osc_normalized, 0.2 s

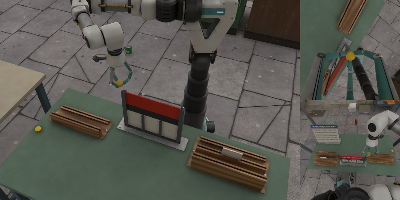R 268 -415 323, -14 -1 -99, -93 36 13, 26, tips 0 -17 199, 18 11 199, -17 10 199. Base. Camera 1214 -247 1223, -68 -2 -73, -3 100 0

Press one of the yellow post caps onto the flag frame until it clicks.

[-0.014, 0.019, -0.093, 0.000, 0.000, 0.000, 0.87, 0.000, 0.000, 0.000, 0.000, 0.000, 0.000, 0.000, 0.000, 0.000, 0.000, 0.000, 0.000]
